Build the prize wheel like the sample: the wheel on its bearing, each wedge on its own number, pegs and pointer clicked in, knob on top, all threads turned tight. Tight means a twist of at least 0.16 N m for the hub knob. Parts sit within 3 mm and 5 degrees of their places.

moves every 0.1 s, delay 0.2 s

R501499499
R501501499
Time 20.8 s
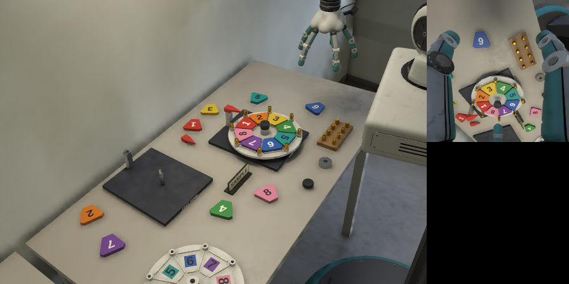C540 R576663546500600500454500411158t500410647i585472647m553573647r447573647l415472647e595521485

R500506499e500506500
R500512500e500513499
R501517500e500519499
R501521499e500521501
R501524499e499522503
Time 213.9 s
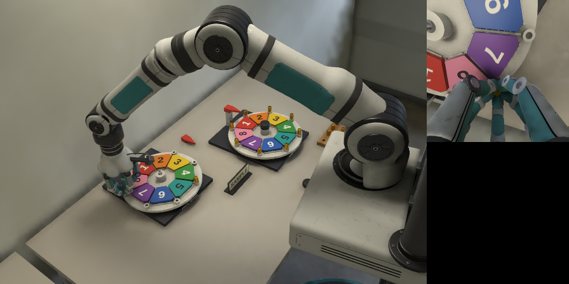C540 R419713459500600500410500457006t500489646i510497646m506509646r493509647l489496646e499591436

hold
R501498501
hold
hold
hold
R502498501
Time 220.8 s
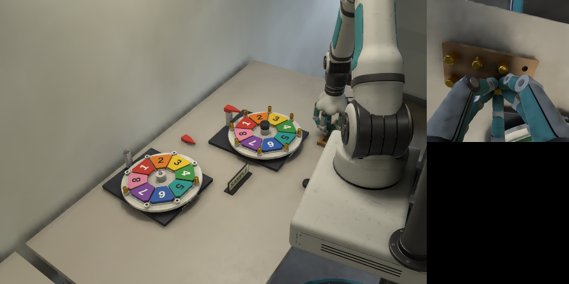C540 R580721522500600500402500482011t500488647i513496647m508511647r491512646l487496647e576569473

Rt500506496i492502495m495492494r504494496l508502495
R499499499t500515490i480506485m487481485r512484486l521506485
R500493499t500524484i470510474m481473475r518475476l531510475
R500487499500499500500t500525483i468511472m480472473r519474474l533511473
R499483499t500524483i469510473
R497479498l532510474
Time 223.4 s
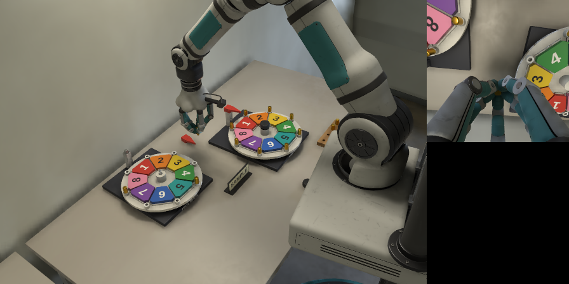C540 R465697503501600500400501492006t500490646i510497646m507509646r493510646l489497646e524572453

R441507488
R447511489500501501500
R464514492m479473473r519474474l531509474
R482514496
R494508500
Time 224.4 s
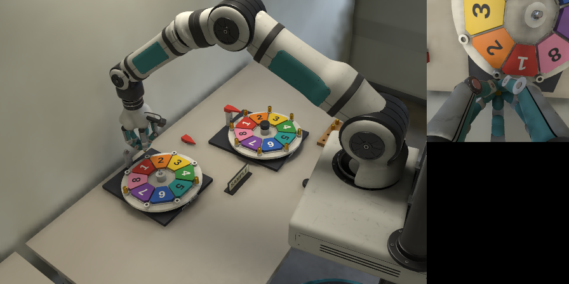C540 R430704497500600501400500494006t500490646i510497646m507509646r493510646l489497646e506590453

R502505501
R503509501
R503510501
R502509500
R502506500
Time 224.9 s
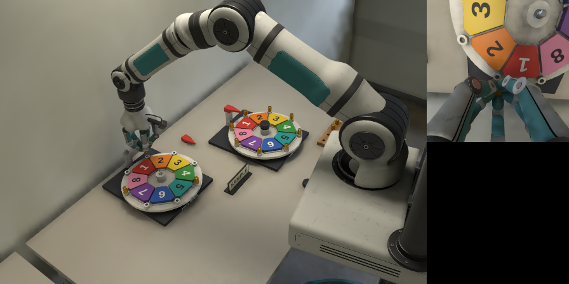C540 R430707498500600500400500494006t500490646i510497646m507509646r493510646l489497646e505592454

R502504500
R501503500
R501503500
hold
hold
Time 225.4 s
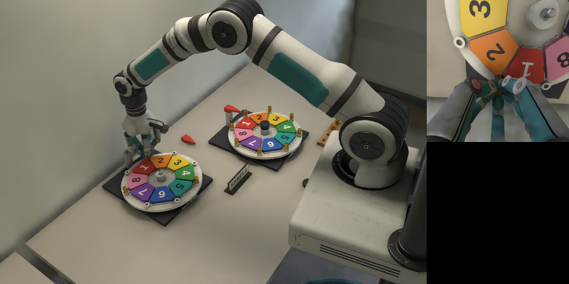C540 R430711498500600501400500494006t500490646i510497646m507509646r493510646l489497646e505593454

Rm480473474
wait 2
R501504501
R501508501
R501511501
R501512501
R501514501m480472473r518474475l532510474
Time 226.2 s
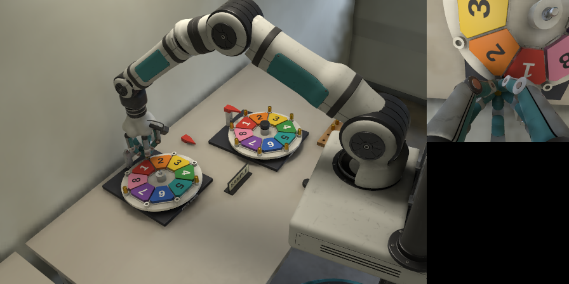C540 R430712498500600501400500494006t500490646i510497646m507509646r493510645l489497646e504594454

R501512501
hold
hold
R502507501
R502503501
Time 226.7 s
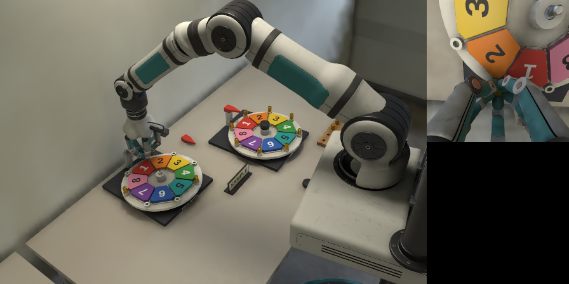C540 R430713498499600501400499494006t500490646i510497646m507509646r493510645l489497646e504595455

R502500501
R502497501
R501496500
R501497500
hold
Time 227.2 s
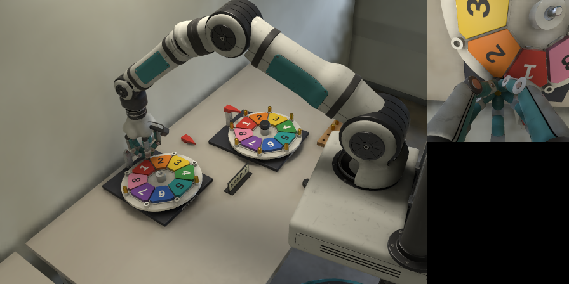C540 R430713498500600500400500494006t500490646i510497646m507509646r493510645l489497646e504594454

hold
R501499501
Rt500518488i475508481m484478481r515480482l525508481
Rt500506497i491503495m494492495r505492495l509503495
R501499501500501500500t500499500i501500500m500500501r499500500l500500501
Rm500501500l499500500
R501500500t500500499i500500499m500500499r500500499
Rt500500499i500500499m500500499r500500499l500500499
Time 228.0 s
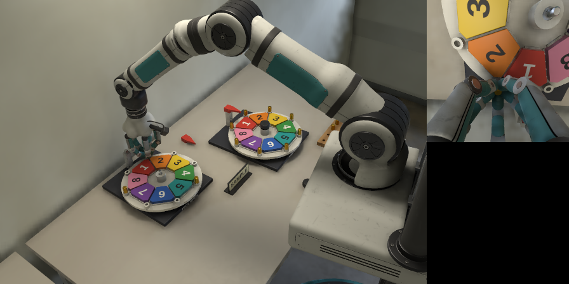C540 R430712498500600500400500495010t500488647i512496647m508510647r492511646l488496647e504594454

Rt500498499i502499499m501502499r499502499l498499499
Rt500494499i505498499m503504499r497504499l495498499
R501498500t500493500i506498500m503505500r496505501l494498500
R501492500t500496501i504499501m502503501r498503502l496499501
R502486500r499501501l499499501
R503484500500499500500r501499500
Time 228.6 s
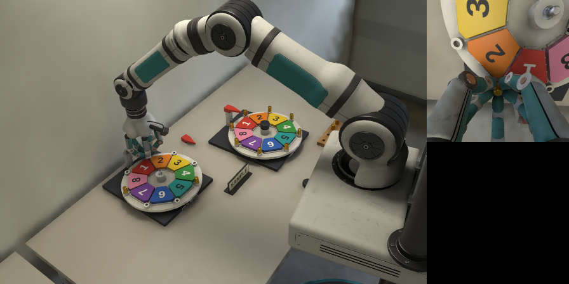C540 R430712498500600500400500495021t500482646i517495646m511515646r489515646l483495646e505593454

R506484501r501499500
R519481503
R536478506
R551482508499499500500
R560490510499498500500
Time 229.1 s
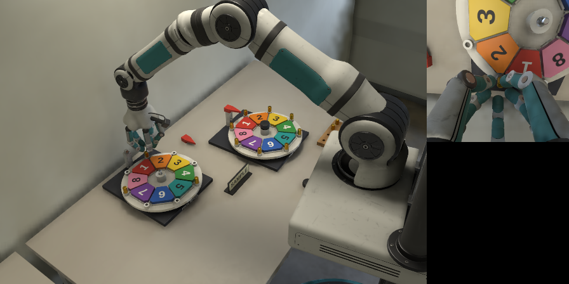C540 R436703498500600501400500494022t500481647i518494647m511515647r489515647l482494647e512583453

R563496510500497500500
R563499510500497499500
R563500510500497499500
R564501510500496500500
R564501510500496500500
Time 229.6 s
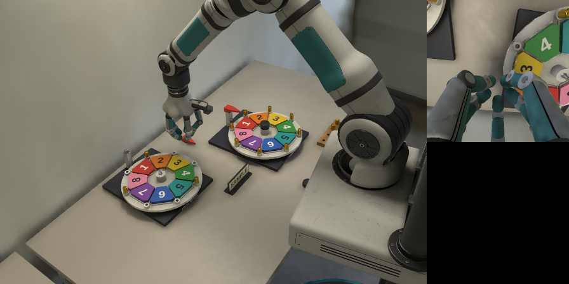C540 R469699503500600500401500490021t500481647i518494647m511515647r489515647l483494647e529568453

R563501510500497499500
R563501509500497499500
R563502509500496499500
R563501510500496499500
R563501510500496499500
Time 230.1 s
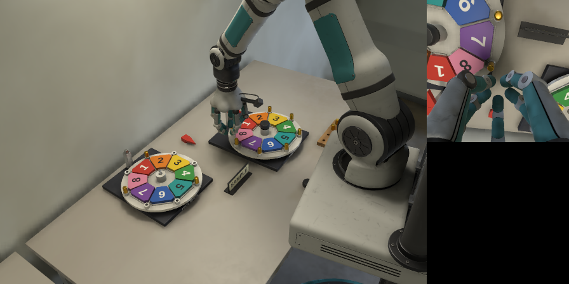C540 R504700507499600500401499483021t500481647i518494647m511515647r489515647l483494647e546560453

R563501510501497499500
R563501510501497499500
R564501510500496499500
R564502510500496500500
R563503510500497499500
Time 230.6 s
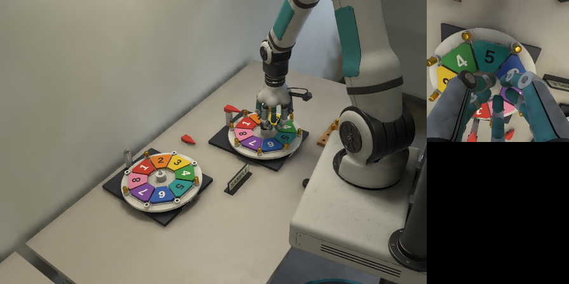C540 R539701511499600500403499476021t500481647i518494647m511515647r489515647l483494647e560557453

R563503510500497499500
R562507510500497499500
R560511510501497499500
R549518509
R536524506
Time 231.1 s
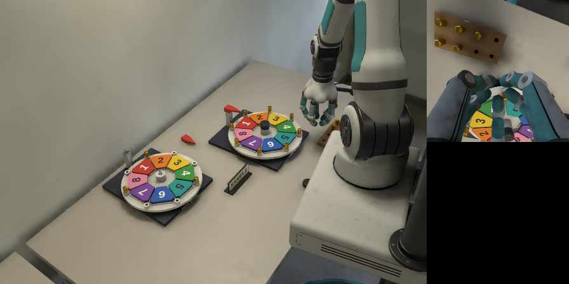C540 R574704515499600500405499470021t500481647i518494647m511515647r489515647l483494647e574559458

R519526504
R505524502
R499521500
R499517499
R500509499
